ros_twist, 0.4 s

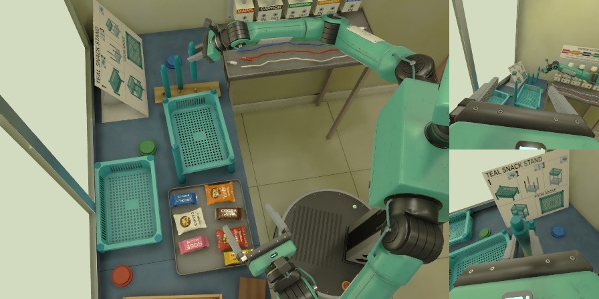R 808 -316 260, 78 16 -61, 20 -98 0, 23. L 476 313 501, 68 -73 -7, -73 -67 -8, 110. Base. Camera 498 582 1433, 8 -42 -90, -97 -24 3

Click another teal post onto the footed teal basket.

right_twist: {linear: {x: -0.005, y: 0.064, z: 0.044}, angular: {x: 0.01, y: -0.01, z: 0.41}}
right_gripper: {position: 0.000}
left_twist: {linear: {x: 0.000, y: 0.000, z: 0.000}, angular: {x: 0.00, y: 0.00, z: 0.00}}
left_gripper: {position: 0.110}
cmd_vel: {linear: {x: 0.000, y: 0.000}, angular: {z: 0.000}}
